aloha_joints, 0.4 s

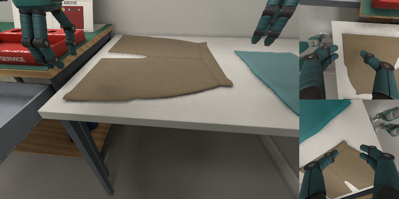R joints 90 56 -73 83 -86 88 76, 535 -209 962, -1 1 -100, -87 49 1, 53, tips 0 -36 145, 12 34 146, -12 34 146. L joints 71 61 -56 99 83 -93 -128, 477 238 917, -1 0 -100, 100 1 -1, 54, tips 0 36 145, 12 -35 147, -12 -35 147. Torso joints 477. Base. Head 6 40. Camera 193 9 1040, 76 8 -64, 10 -99 0
[1.245, 1.065, -0.983, 1.732, 1.454, -1.616, -2.234, 0.43, 0.000, 0.036, 0.145, 0.012, -0.035, 0.147, -0.012, -0.035, 0.147, 1.573, 0.979, -1.275, 1.455, -1.503, 1.533, 1.326, 0.42, 0.000, -0.036, 0.145, 0.012, 0.034, 0.146, -0.012, 0.034, 0.146, 0.477, 0.000, 0.000, 0.000, 0.101, 0.701]

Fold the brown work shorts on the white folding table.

[1.195, 1.060, -1.000, 1.748, 1.413, -1.571, -2.228, 0.43, 0.000, 0.036, 0.145, 0.012, -0.035, 0.147, -0.012, -0.035, 0.147, 1.519, 0.880, -1.302, 1.339, -1.560, 1.462, 1.053, 0.43, 0.000, -0.036, 0.145, 0.012, 0.035, 0.146, -0.012, 0.035, 0.146, 0.477, 0.000, 0.000, 0.000, 0.100, 0.700]
